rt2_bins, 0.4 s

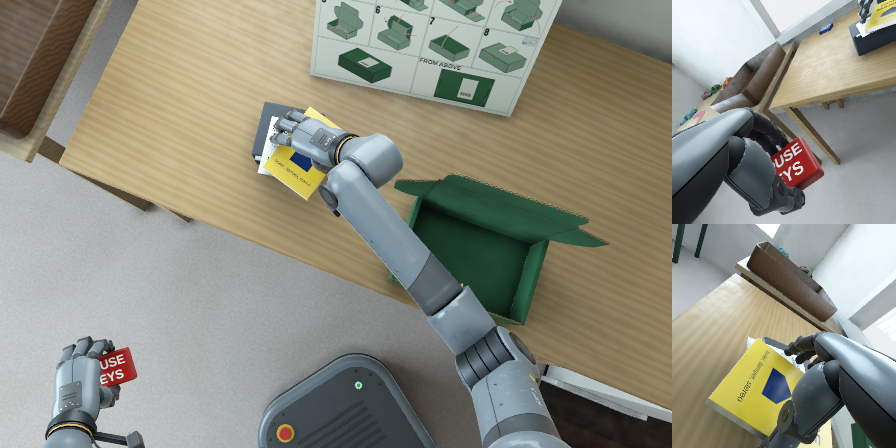R 620 -279 846, 13 6 -99, 92 36 14, 96, tips 17 -20 117, 30 113 120, 6 115 120, -19 115 117. L 466 199 913, 8 -3 -100, -96 26 -8, 50, tips 16 -12 124, 26 -78 125, 6 -79 125, -15 -79 121. Base. Camera 336 -167 1888, 14 -8 -99, -54 -84 0

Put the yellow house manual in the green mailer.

0 128 128 120 128 128 128 0 128 128 128 128 128 128 128 128 128 128 128 128 128 128 128 128 128 128 163 128 128 128 128 128 128 128 128 128 128 128 128 128 128 128
